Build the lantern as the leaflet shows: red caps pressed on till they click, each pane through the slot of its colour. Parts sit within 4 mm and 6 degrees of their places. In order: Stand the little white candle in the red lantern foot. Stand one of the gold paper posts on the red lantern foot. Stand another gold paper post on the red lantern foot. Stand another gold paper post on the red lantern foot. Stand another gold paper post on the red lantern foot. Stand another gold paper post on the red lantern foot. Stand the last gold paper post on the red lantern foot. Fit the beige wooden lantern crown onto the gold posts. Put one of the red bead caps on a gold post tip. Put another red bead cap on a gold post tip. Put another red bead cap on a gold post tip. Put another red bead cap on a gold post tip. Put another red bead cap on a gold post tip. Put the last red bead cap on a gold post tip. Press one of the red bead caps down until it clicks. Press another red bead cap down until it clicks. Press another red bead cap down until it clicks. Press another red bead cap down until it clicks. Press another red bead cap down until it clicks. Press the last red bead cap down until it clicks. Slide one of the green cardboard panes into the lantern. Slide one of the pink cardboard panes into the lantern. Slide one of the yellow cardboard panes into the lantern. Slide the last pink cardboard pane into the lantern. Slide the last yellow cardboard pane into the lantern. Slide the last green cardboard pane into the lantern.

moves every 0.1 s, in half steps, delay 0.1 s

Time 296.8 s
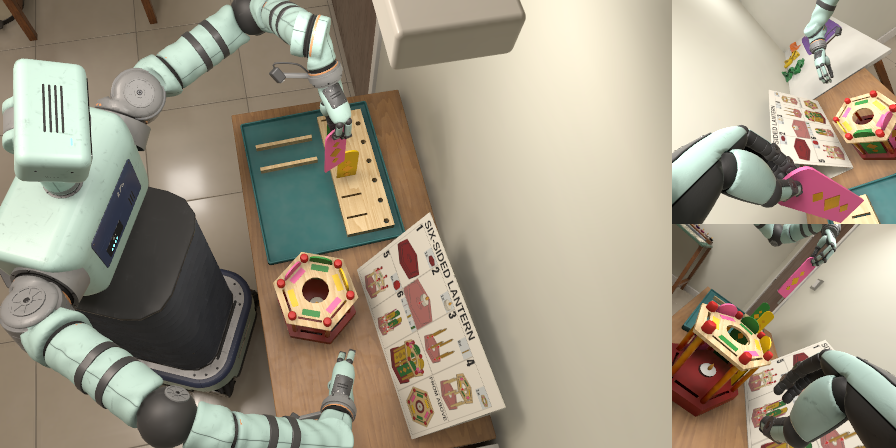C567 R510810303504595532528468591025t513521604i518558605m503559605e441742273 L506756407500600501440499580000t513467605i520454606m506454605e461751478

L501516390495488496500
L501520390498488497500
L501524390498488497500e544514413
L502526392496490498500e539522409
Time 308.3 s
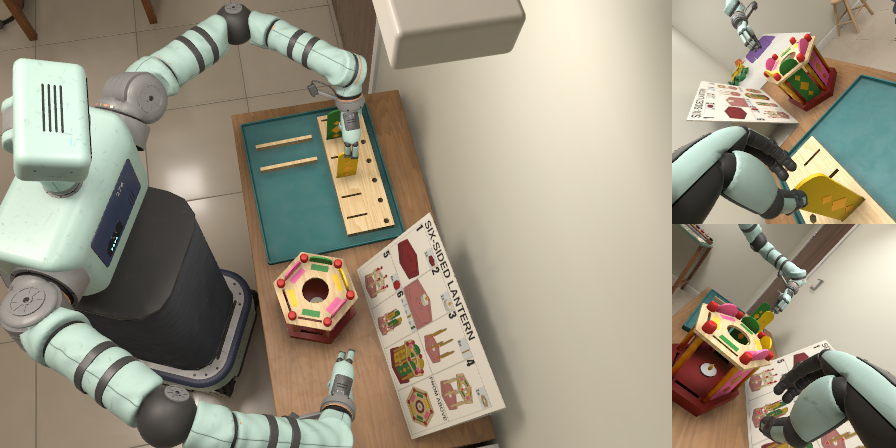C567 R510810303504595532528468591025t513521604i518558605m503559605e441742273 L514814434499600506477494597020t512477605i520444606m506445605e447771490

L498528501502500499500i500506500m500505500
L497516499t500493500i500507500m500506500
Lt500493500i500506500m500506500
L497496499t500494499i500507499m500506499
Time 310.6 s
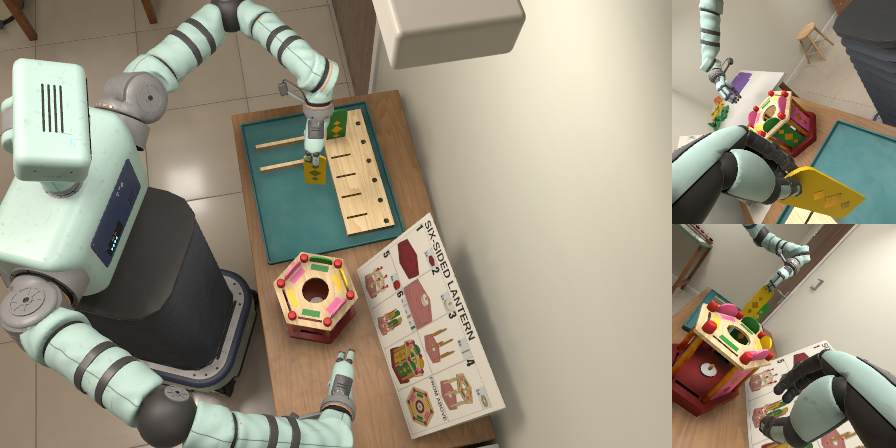C567 R510810303504595532528468591025t513521604i518558605m503559605e441742273 L492798418502600505504495600000t512466605i521454605m506453606e446763492

L431458437495538503500
L437460436495536503500
L441460434497536502500
L445462433497538502500
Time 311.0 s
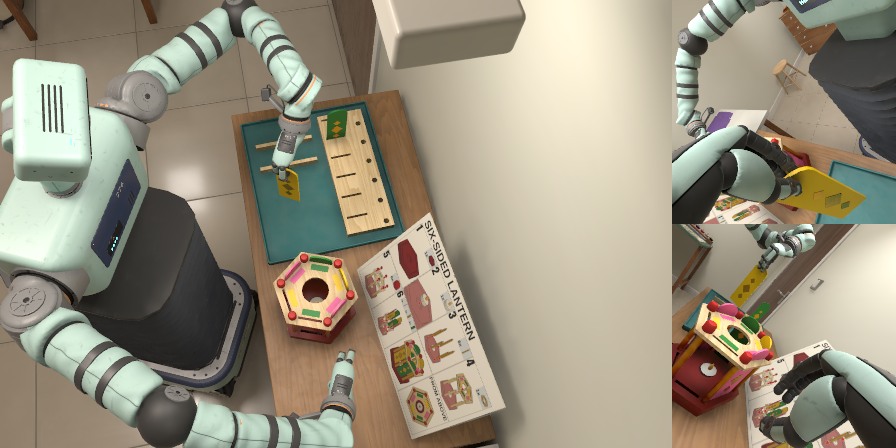C567 R510811303504595532528468591025t513521604i518558605m503559605e441742273 L477789405502600502532497595000t512466605i521454605m506453606e453762487

L450464430497538502500
L455466427498536504500
L459466422498536504500
L468466416497536502500
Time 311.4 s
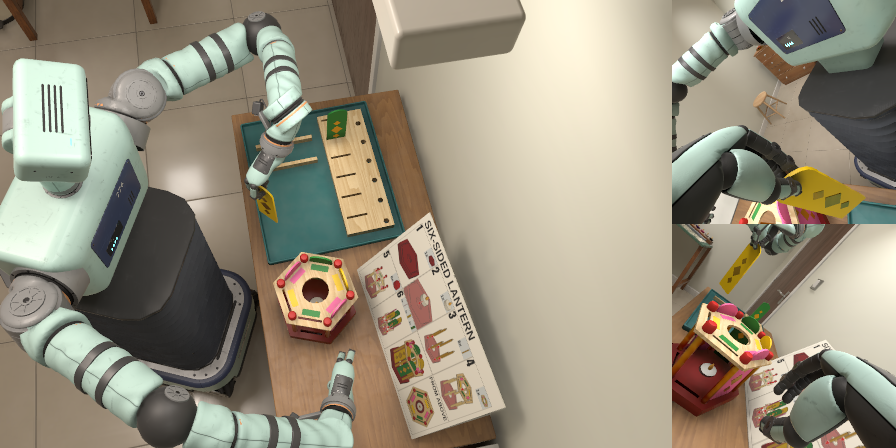C567 R510811303504595532528468591025t513521604i518558605m503559605e441742273 L467782389501600500557499582000t512466605i521454605m506453606e466762473

L479468411497536502500
L493474407497536502500
L508478402497534502500e533496377
L527486404497532502500t502490496i498506498m499505497
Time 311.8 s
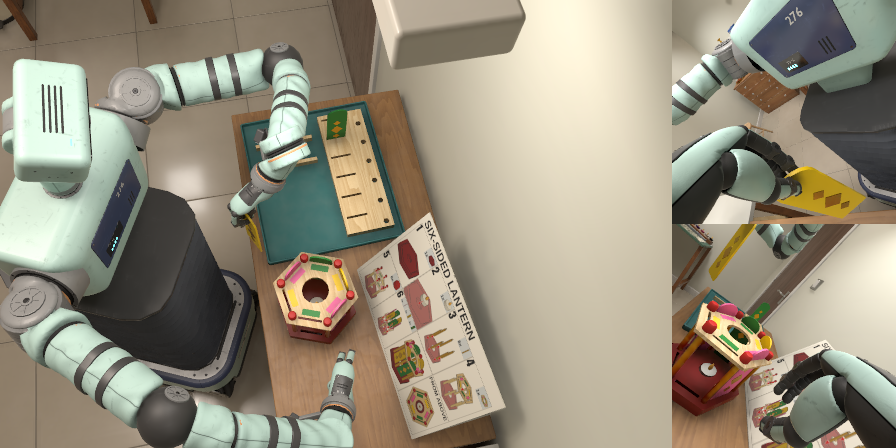C567 R510811303504595532528468591025t513521604i518558605m503559605e441742273 L462775370499600499578502563000t512466605i521454605m506453606e477759449

L543494408497530502500
L558504420498528501500
L565510435497522499500e492498398
L553514457497514499500e488516422
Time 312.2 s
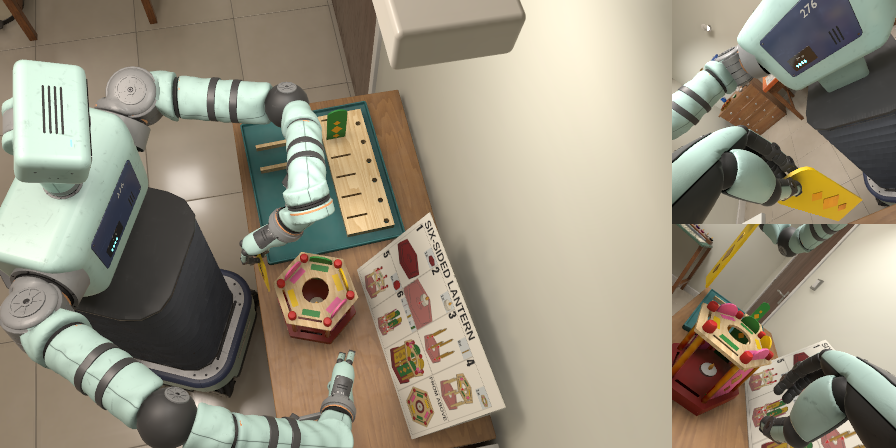C567 R510811302504595532528468590025t513521604i518558605m503559605e441742273 L471774349496600499590504542000t512466605i520454606m505454605e480756423

L534516478497508499500e489522450
L518510495e495516477
L507502503
L499498506499500498500
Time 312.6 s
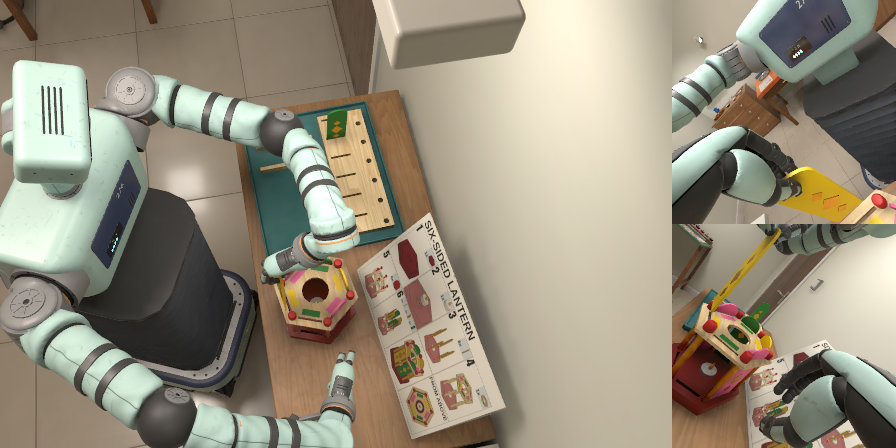C567 R510811302504595532528468590025t513521604i518558605m503559605e441742273 L480777342495600498593505535000t512466605i520454606m505454605e478759411

hold
L499498503
L499502506502496496500
L498506508506494494500
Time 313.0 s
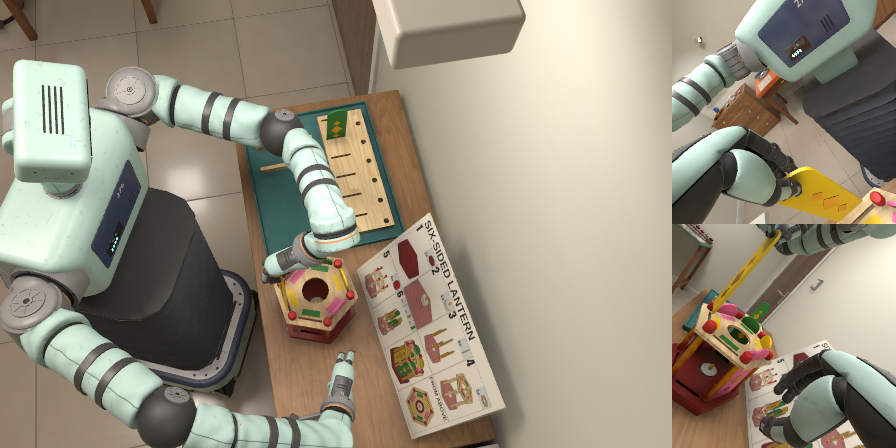C567 R510811302504595532528468590025t513521604i518558605m503559605e441742273 L480778342496600498594505535000t512466605i520454606m505454605e478759411

L499516506
L498524504502500499500
L498522504
L498516504
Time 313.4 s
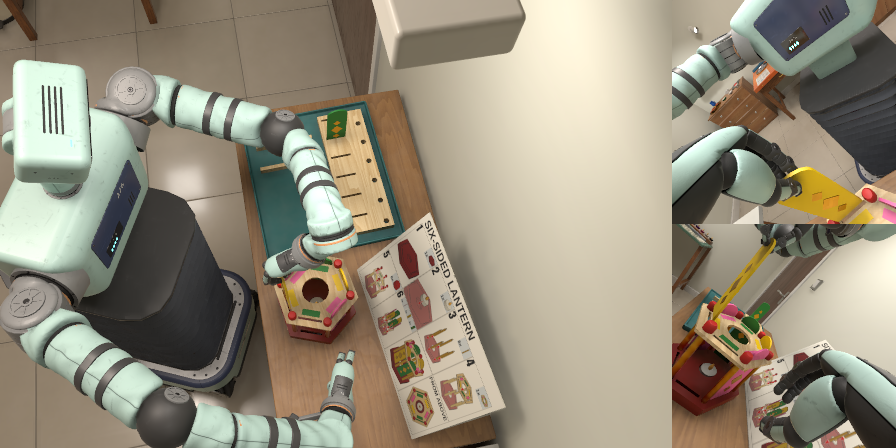C567 R510811302504595532528468590025t513521604i518558605m503559605e441742273 L480782343498600501593501537000t512466605i520454606m505454605e478761412

L499518503
L498518501m500504499
L497510502
hold
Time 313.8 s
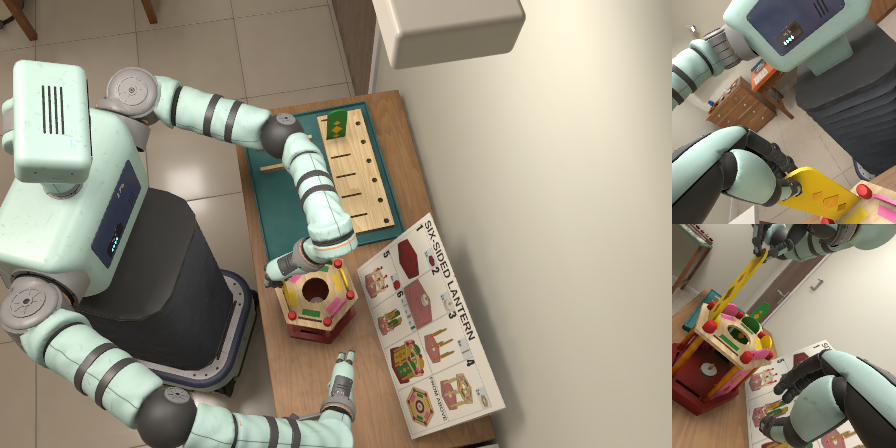C567 R510811302504595532528468590025t513521604i518558605m503559605e441742273 L480786343498600501593501537000t512466605i520454606m505454605e478764412

hold
hold
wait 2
L499498506
hold
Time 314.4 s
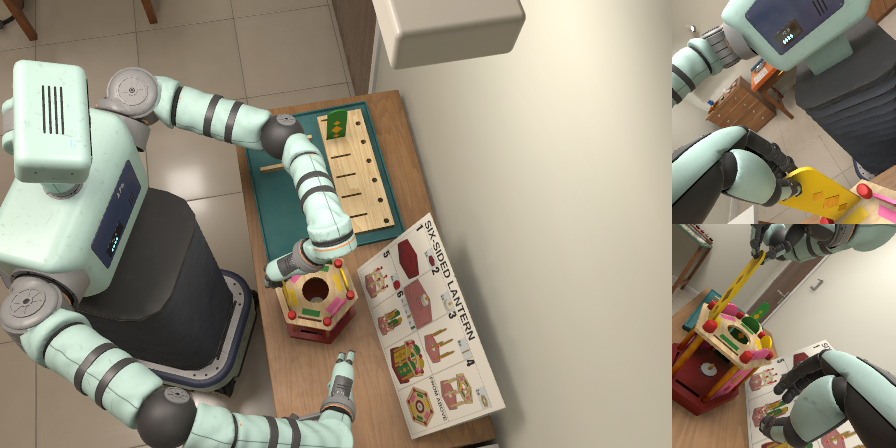C567 R510811302504595532528468590025t513521604i518558605m503559605e441742273 L480787343498600501593501537000t512466605i520454606m505454605e478765412

hold
hold
L497514502502498499500
L496532500
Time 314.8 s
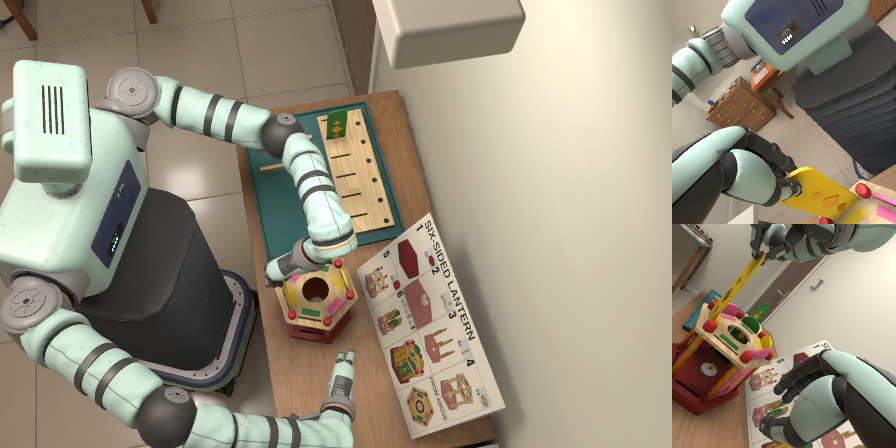C567 R510811302504595532528468590025t513521604i518558605m503559605e441742273 L480787344499600501593501537000t512466605i520454606m505454605e478765413

L496556500
L498578501499500498500
L498584501
L498580501
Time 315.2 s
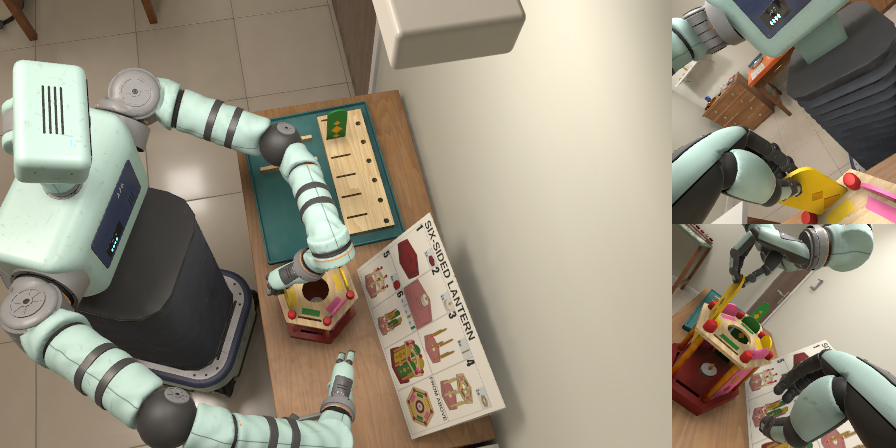C567 R510811302504595532528468590025t513521604i518558605m503559605e441742273 L480802343499600501592500538000t512466605i520454606m505453605e476774413

L498562501
L498538501e486530493
L499516503
hold
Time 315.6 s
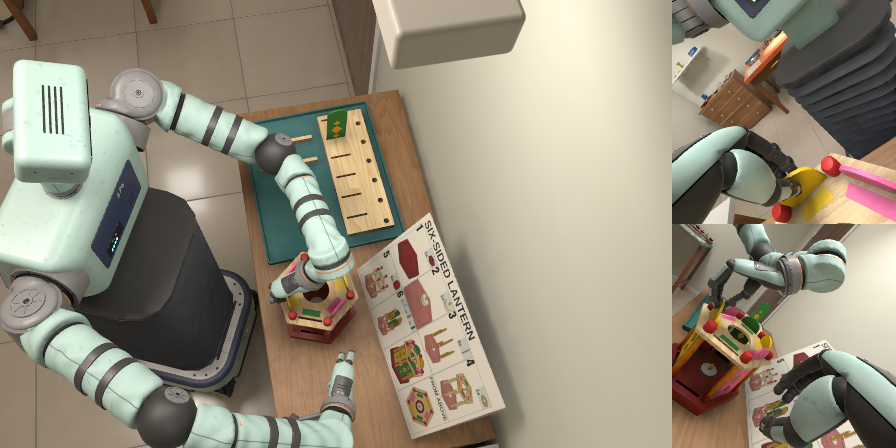C567 R510811302504595532528468590025t513521604i518558605m503559605e441742273 L480814343499600501592500538000t512466605i520454606m505453605e473783413

hold
hold
L498496504496500500500
L498496504494500502500
hold
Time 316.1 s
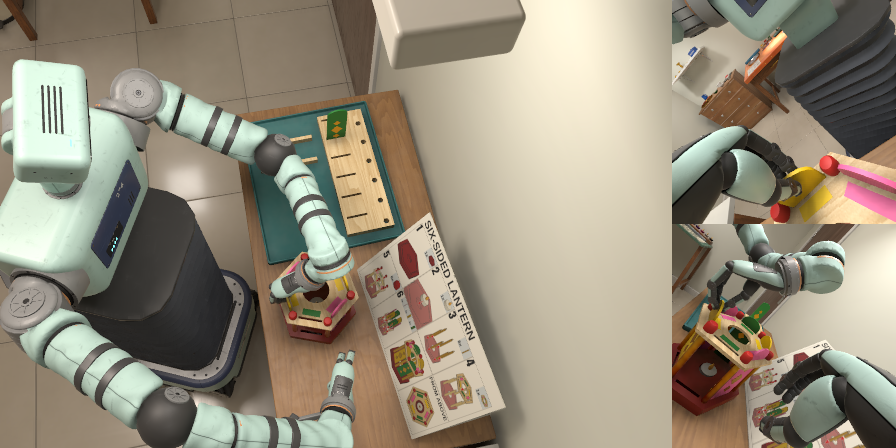C567 R510811302504595532528468590025t513521604i518558605m503559605e441742273 L480814343499600500592501538000t512466605i520454606m505453606e473784413

L498498504498500501500
hold
hold
L499496503497500499500
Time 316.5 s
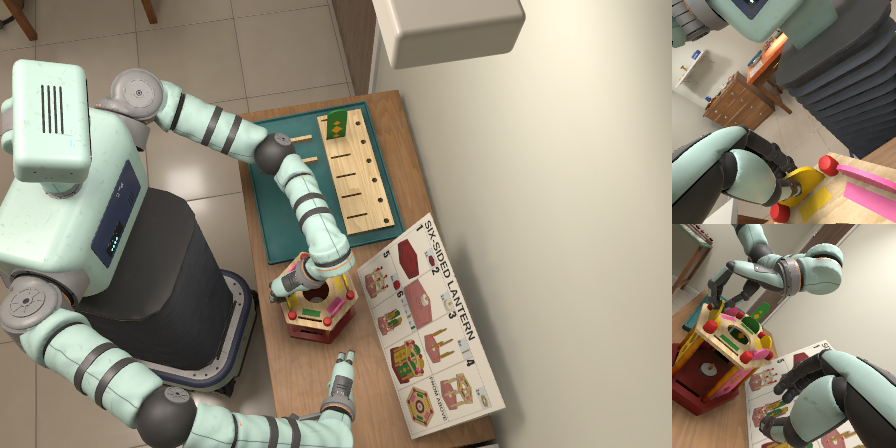C567 R510811302504595532528468590025t513521604i518558605m503559605e441742273 L480814343498600498592502538000t512466605i520454606m505453606e472785414

L499496503496500500500
L498500504
L497502502
L498504501
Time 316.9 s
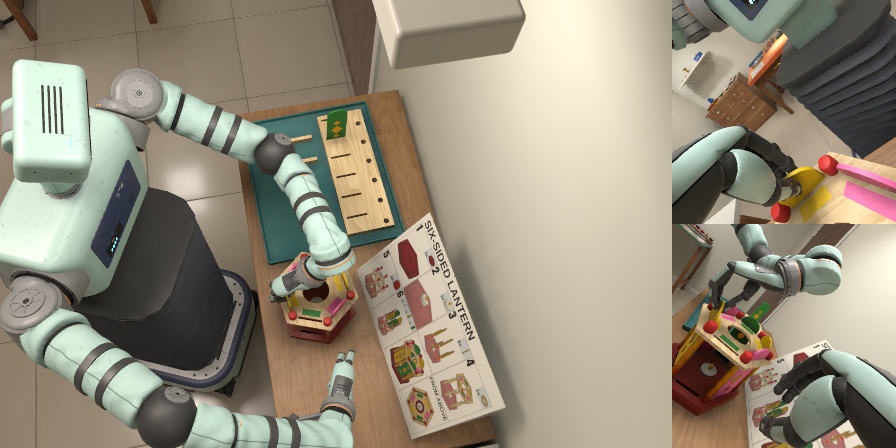C567 R510811302504595532528468590025t513521604i518558605m503559605e441742273 L480815343498600496592503538000t512466605i520454606m505453606e472786414

L498504501t501490497m500505498
hold
L498498504
hold
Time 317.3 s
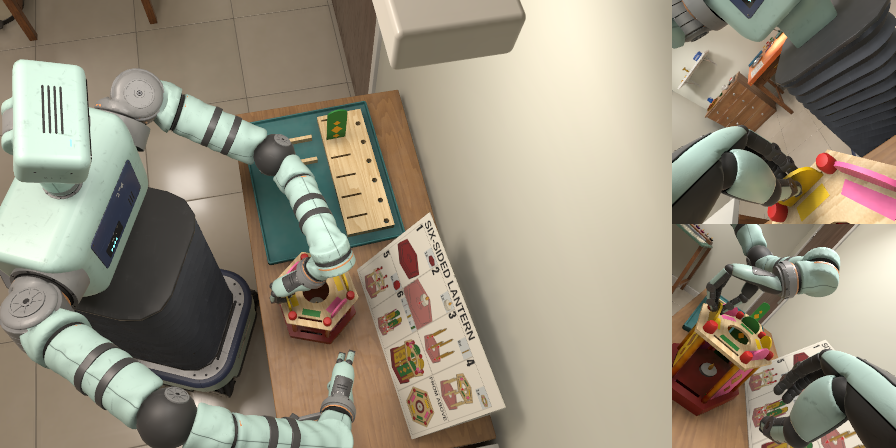C567 R510811302504595532528468590025t513521604i518558605m503559605e441742273 L480816343498600497592503538000t512466605i520454605m506454605e472787414

hold
L497500502
L498504501
L498506501
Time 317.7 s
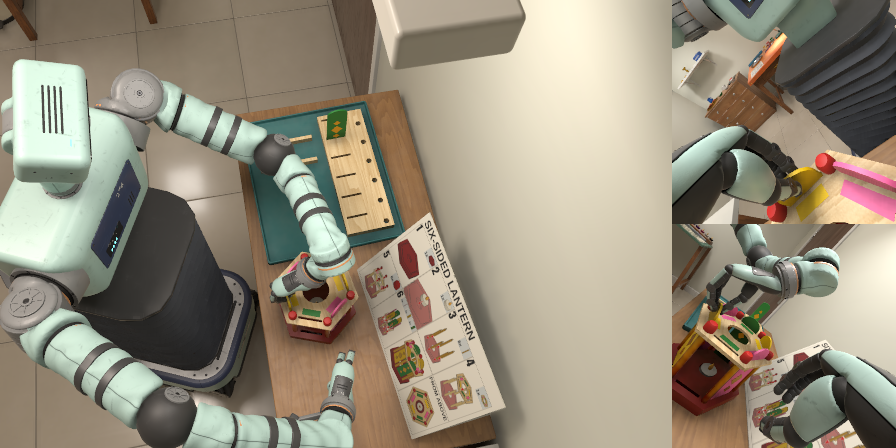C567 R510811302504595532528468590025t513521604i518558605m503559605e441742273 L480816343498600497592503538000t512466605i520454605m506454606e472787414

L498506504
L498502504
hold
hold
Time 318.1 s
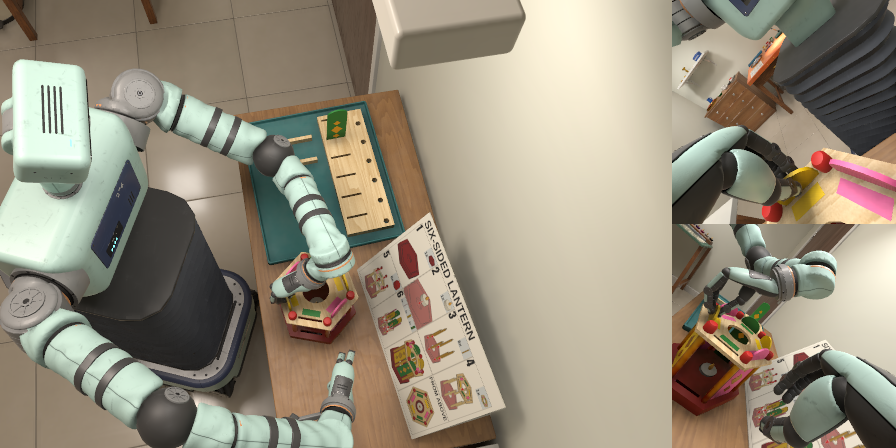C567 R510811302504595532528468590025t513521604i518558605m503559605e441742273 L480818343498600496592503538000t512466605i520455605m506454606e471788414

Lt501492498i499504499m500503499
Lt500497499i500501499m500501499
Lt500501500i500499500m500499500
Lt500501500i500499500m500499500
Lt500502500i500498500m500498500
Lt500502500i500497500m500497500
L498498501t500506500i500494500m500495500
Lt501506499
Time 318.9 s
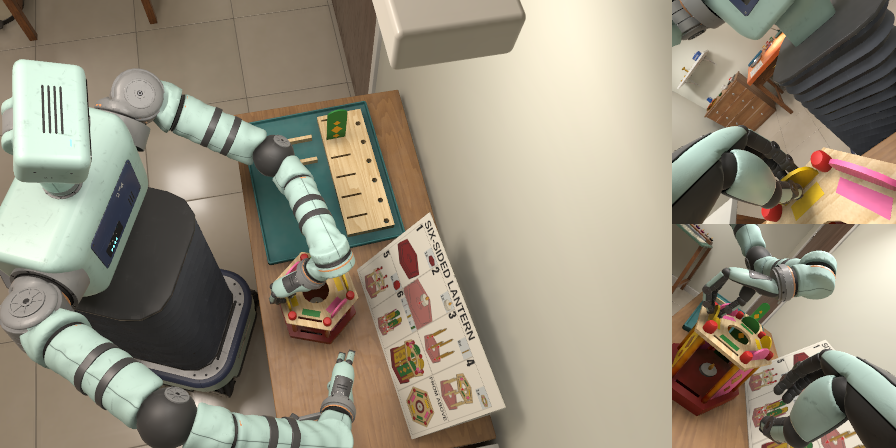C567 R510811302504595532528468590025t513521604i518558605m503559605e441742273 L480818343498600497592503538006t512469605i520451605m506451606e471788414

Li500497500
hold
L498494504i500499500m499499500
L498482504t500503500i500497500m499497500
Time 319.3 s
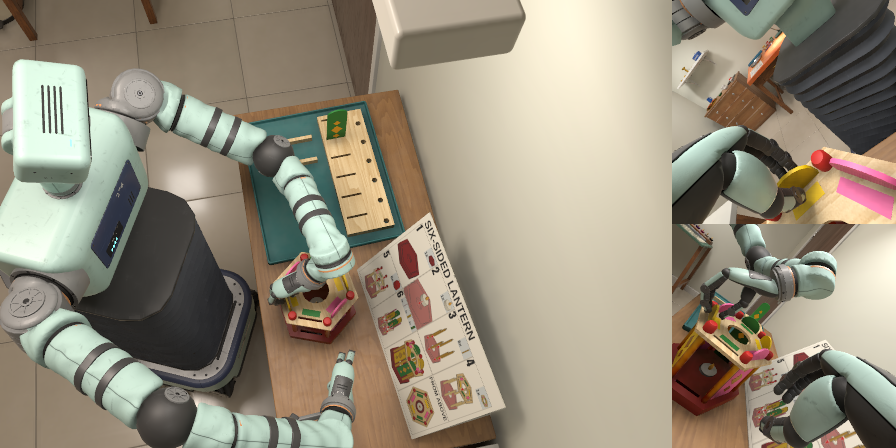C567 R510811302504595532528468590025t513521604i518558605m503559605e441742273 L480818343498600497592503538015t513474604i520447606m506447606e471788414

L498468508500498500500
L497460533500492500500
L498460560500486500500
L502464584500480500500
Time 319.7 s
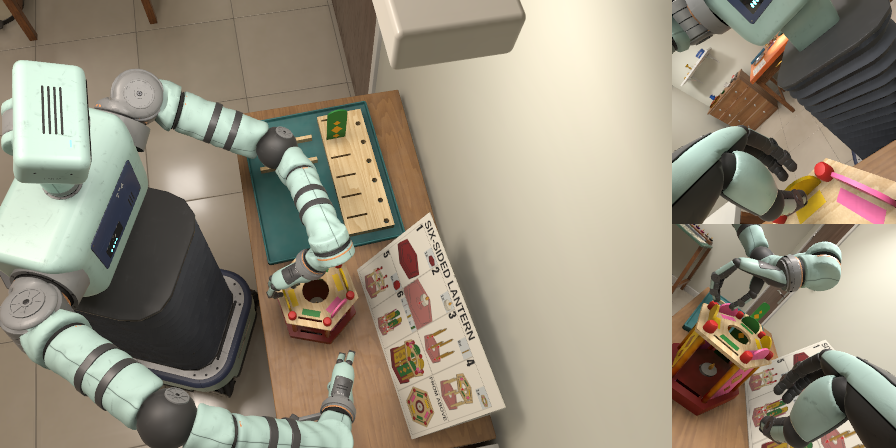C567 R510811302504595532528468590025t513521604i518558605m503559605e441742273 L480811348498600497591503542020t513477604i520445606m505445606e473785418

L506468601502474499500e499504603
L508474609502470499500
L511480609503466501500
L513484606503464501500
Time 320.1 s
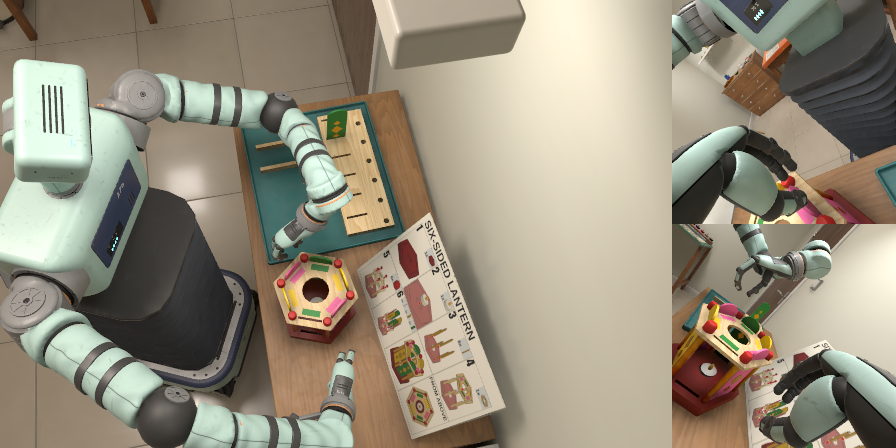C567 R510811303504595532528468590025t513521604i518558605m503559605e441742273 L482805369501600497580501560020t513477604i520444606m505444606e473786440

L514486603503464501500
L516490599503462501500e460496593
L517492596503462501500e456496583
L518494595504464500500e453492575
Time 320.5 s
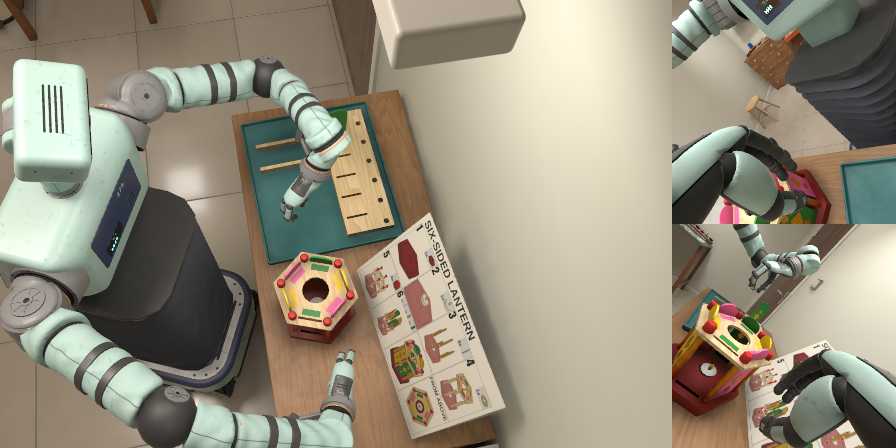C567 R510811303504595532528468590025t513521604i518558605m503559605e441742273 L486803392501600498560500580020t513477604i520444606m505444606e466784464

L519496592504464500500
L520498590503464501500
L522500590503464501500
L523502592504462500500
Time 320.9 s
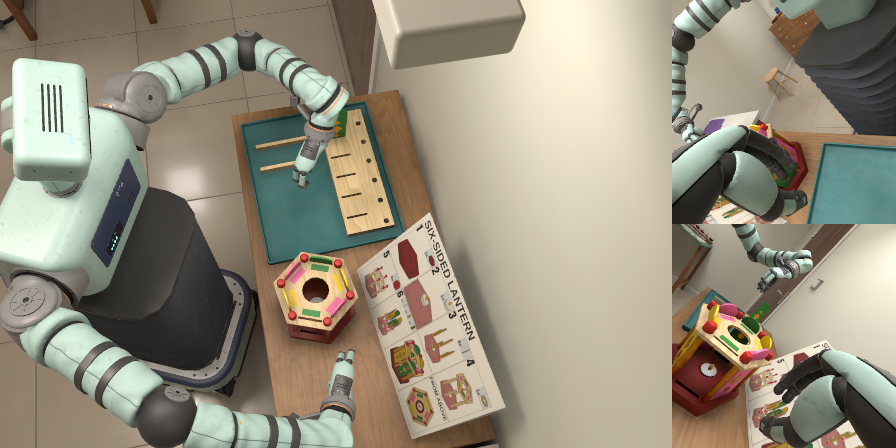C567 R510811303504595532528468590025t513521604i518558605m503559605e441742273 L490803412501600501535499594020t513477604i520444606m505444606e454782480

L524502594504462500500e452490543
L526504595504464500500
L529508598504464500500
L531510599503466501500
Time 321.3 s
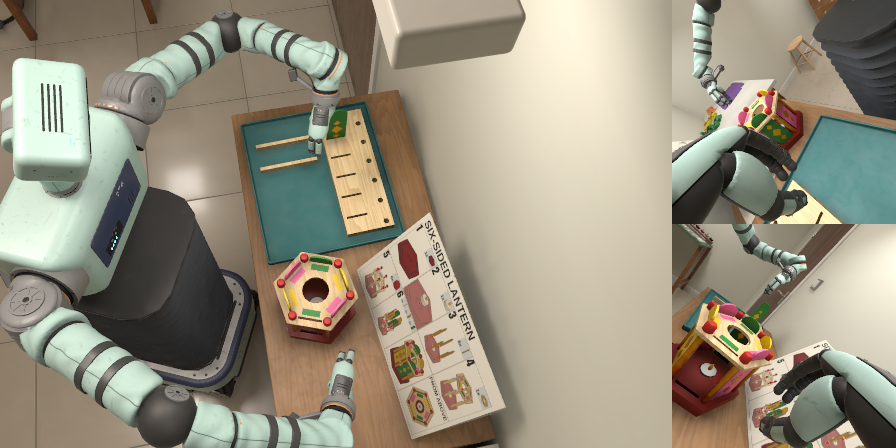C567 R510810303504595532528468591025t513521604i518558605m503559605e441742273 L497804434501600503507497600020t513477604i520444606m505444606e442779491

L532512598503468501500
L534518597504472500500
L532522591504476500500
L523522566503482501500
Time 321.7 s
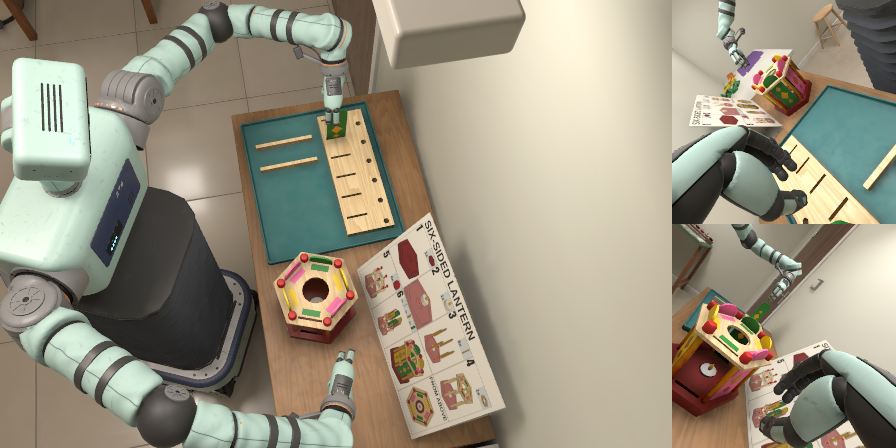C567 R510810303504595532528468591025t513521604i518558605m503559605e441742273 L504808456499600505484495599020t513477604i520444606m505444606e435777496

L513518539502490499500e501518494
L506510517502496499500
hold
hold
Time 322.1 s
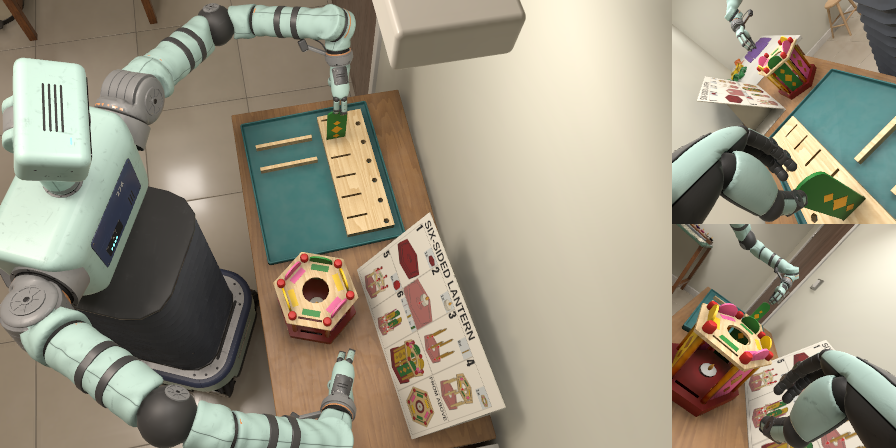C567 R510811303504595532528468591025t513521604i518558605m503559605e441742273 L507812464499600505477495597020t513477604i520444606m505444606e435779496

L496496498
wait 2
L498496497
L497496495
hold
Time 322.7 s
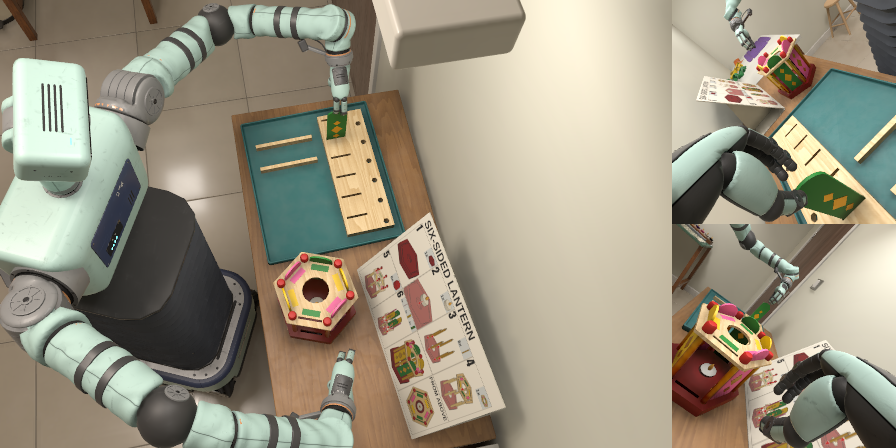C567 R510810303504595532528468591025t513521604i518558605m503559605e441742273 L507812464499600506477494597020t513477604i520444606m505444606e435779496

hold
hold
L498510497
L500526493502500499500t500497500i500504500m500504500
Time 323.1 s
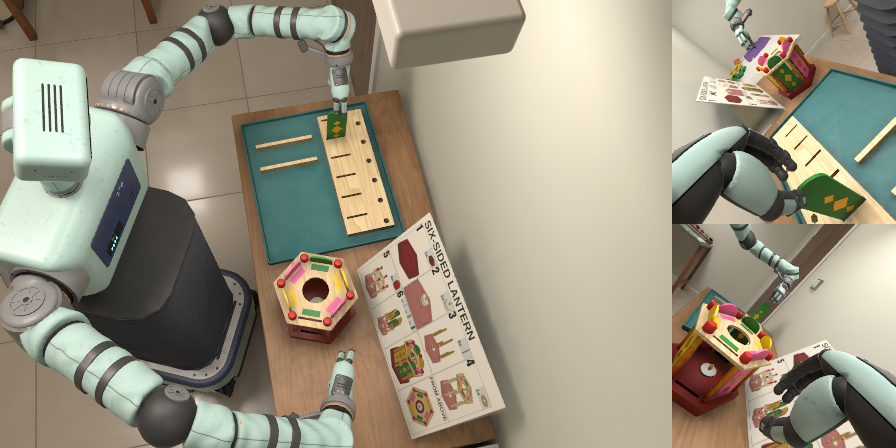C567 R510810303504595532528468591025t513521604i518558605m503559605e441742273 L507812463499600506477494597020t513477604i520444606m505444606e435779496

L500530496t500495500i500506500m500506500
L499528498i500506500
L497516499t500496500i500506499m500506499
Lt500496500i500506499m500506499
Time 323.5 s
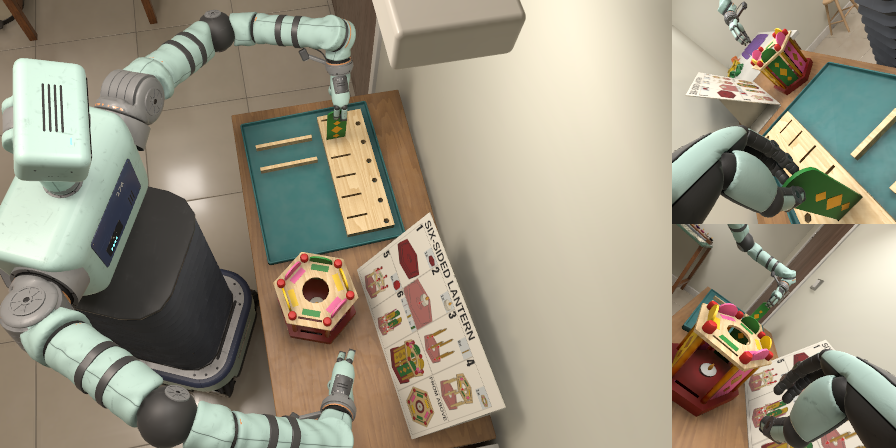C567 R510811303504595532528468591025t513521604i518558605m503559605e441742273 L508819463499600506477494597011t513473604i520450606m505450606e434783494

Lt500496500i500506500m500506500
Lt500496500m500505500
Lt500496500i499504500m500504500
Lt500496499i499501499m500501499
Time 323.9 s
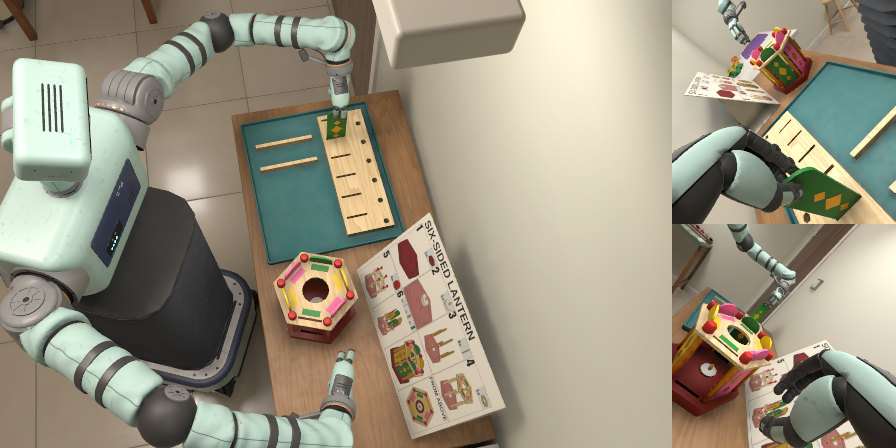C567 R510810303504595532528468591025t513521604i518558605m503559605e441742273 L508819463499600506477494597002t513470605i521456606m505456606e434783494

Lt501492497i499502498m500502498
Li499502498
Lt501491497i499505499m500505498
hold
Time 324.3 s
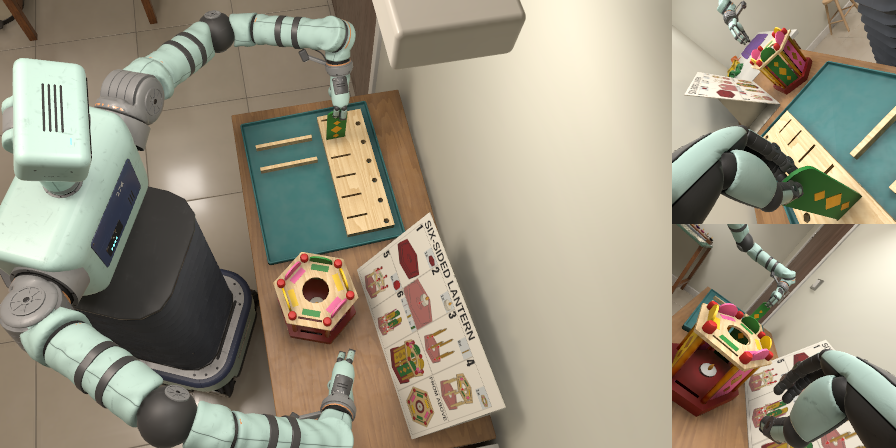C567 R510811303504595532528468591025t513521604i518558605m503559605e441742273 L508819463499600506477494597000t513468604i520455605m505455605e434783494

L496492498
L498478497
L498462494
L496448486
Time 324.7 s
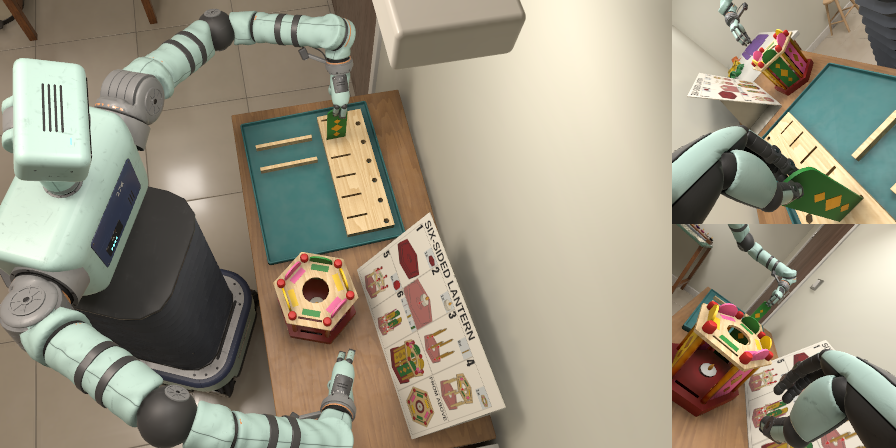C567 R510810303504595532528468591025t513521604i518558605m503559605e441742273 L508816463499600506477494597000t513469604i520456606m506456605e434782495

L494438473500502500500
L490430447498504501500
L487428425498506501500
L486432412497508499500
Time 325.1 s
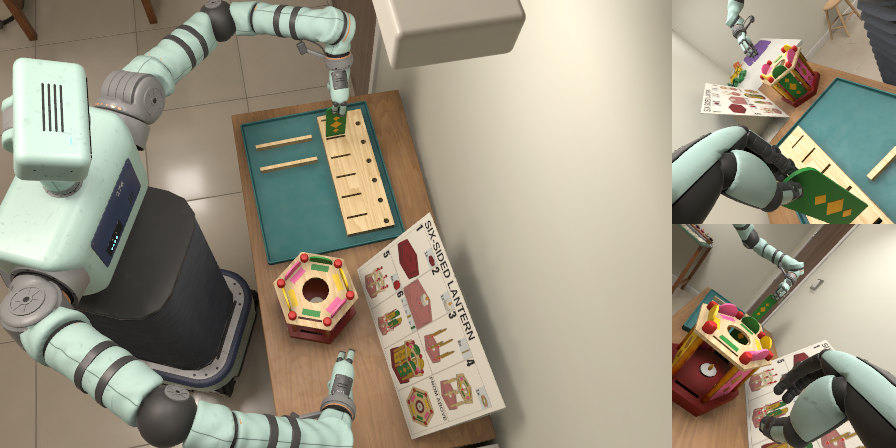C567 R510810303504595532528468591025t513521604i518558605m503559605e441742273 L507803454499600506479494598000t513469604i520456606m506456605e437775495

L485436407497508499500
L486440404497508499500
L486444400494508499500e549492469
L485448398494510499500e555498460
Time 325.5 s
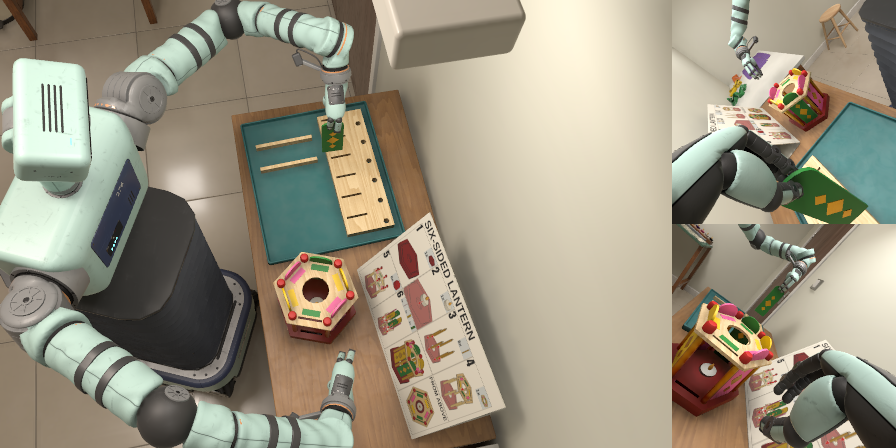C567 R510811303504595532528468591025t513521604i518558605m503559605e441742273 L504790434500600505485495599000t513469604i520456606m506456605e444769492

L485452398496512500500e558496453
L485456395496510500500e559494448
L485458395494510499500e559494441
L484462394494512499500e559496433
